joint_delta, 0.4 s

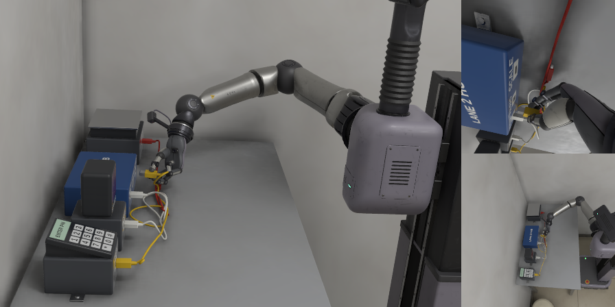R joints 112 65 58 98 136 44 -39, 551 -150 62, 56 82 -15, -27 1 -96, 7, tips 8 28 105, 20 45 105, 7 50 106, -8 36 47. Torso joints 698. Base. Camera 495 1254 649, -8 -93 -35, -100 6 6

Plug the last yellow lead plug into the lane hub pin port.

R576500463546405522593493t506519494i498494498m498492496r500499500 B500500500
